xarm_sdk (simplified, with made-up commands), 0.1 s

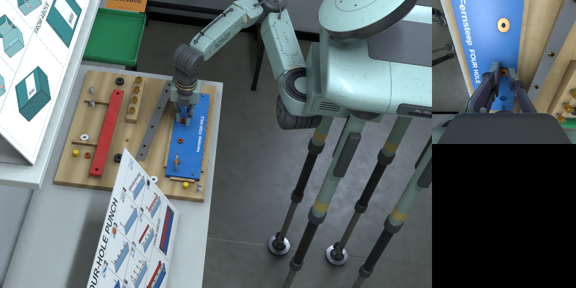R 558 -37 877, 0 -2 -100, 100 1 0, 15. Base. Camera 483 1234 2311, -2 -64 -77, -99 -9 10
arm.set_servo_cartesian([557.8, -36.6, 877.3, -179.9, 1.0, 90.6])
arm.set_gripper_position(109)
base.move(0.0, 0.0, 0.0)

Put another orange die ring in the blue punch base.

arm.set_servo_cartesian([557.6, -36.5, 877.7, -179.9, 1.0, 90.6])
arm.set_gripper_position(181)
base.move(0.1, 0.0, 0.0)
